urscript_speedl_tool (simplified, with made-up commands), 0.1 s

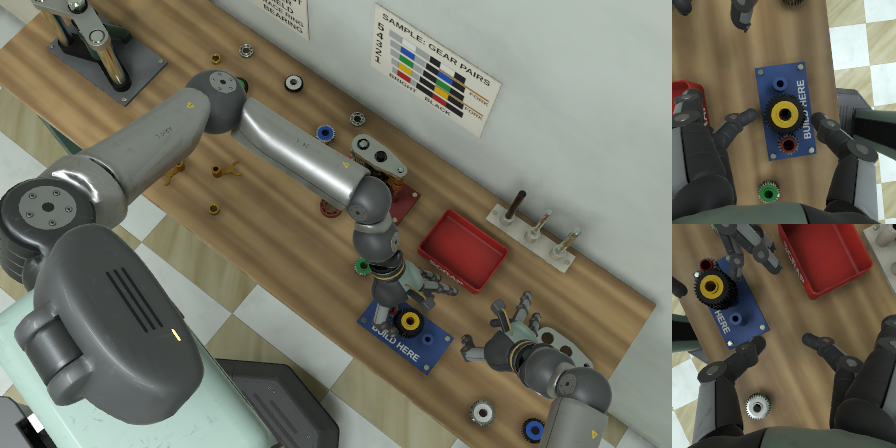R 269 1350 274, -26 86 45, 87 0 50, 42, tips 0 -31 145, 23 102 129, 0 29 147, -23 102 130. L 137 1363 306, 30 89 -35, -76 0 -65, 62, tips 0 41 145, 23 -91 138, 0 -39 147, -23 -91 138. Base. Camera 1448, 0 94 34, 100 0 0

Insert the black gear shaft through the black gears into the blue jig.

right: speedl(in_tool([0.140, 0.080, 0.059, -0.51, 0.29, 0.89]), a=5)
right: rq_move(170)
right: set_thumb([0.000, 0.000, 0.000])
right: set_index([0.000, 0.000, 0.000])
right: set_middle([0.000, 0.000, 0.000])
right: set_ring([0.000, 0.000, 0.000])
left: speedl(in_tool([-0.132, 0.000, -0.153, 0.06, -0.01, -0.09]), a=5)
left: rq_move(124)
left: set_thumb([0.000, 0.000, 0.000])
left: set_index([0.000, -0.035, -0.037])
left: set_middle([0.000, 0.000, 0.000])
left: set_ring([0.000, -0.035, -0.037])
set_base([0.000, 0.000, 0.00])
